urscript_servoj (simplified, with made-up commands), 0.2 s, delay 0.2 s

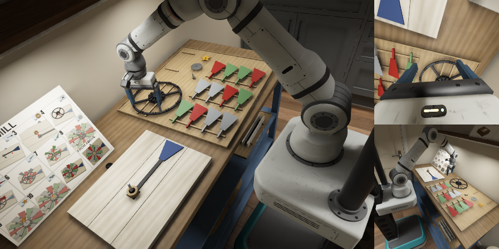R joints -14 39 86 1 55 77, 647 147 116, 0 1 -100, 89 45 0, 100. Torso joints 512. Base. Camera -30 615 744, 51 -50 -70, -78 -61 -13
servoj([-0.2398, 0.6789, 1.5006, 0.0145, 0.9637, 1.3356])
rq_move(23)
set_torso([0.512])
set_base([0.000, 0.000, 0.0000])

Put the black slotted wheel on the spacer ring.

servoj([-0.0987, 0.7819, 1.3380, 0.0143, 1.0188, 1.4653])
set_base([0.000, 0.000, 0.0001])
